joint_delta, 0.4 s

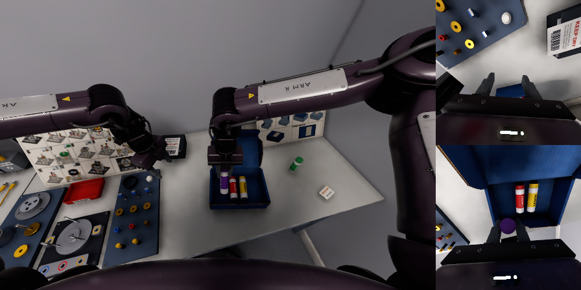R joints 115 14 -115 105 -66 27 -2, 403 -22 155, -14 0 -99, 1 -100 0, 29. L joints 122 55 -123 119 -67 17 43, 425 203 162, 0 -17 -99, 95 -32 6, 60. Torso joints 767. Base. Head 0 49. Camera 134 2 625, 66 0 -76, 0 -100 0

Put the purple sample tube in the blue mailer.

R480494491494510481500497 L500500500499500500500500 B500500500 E500500
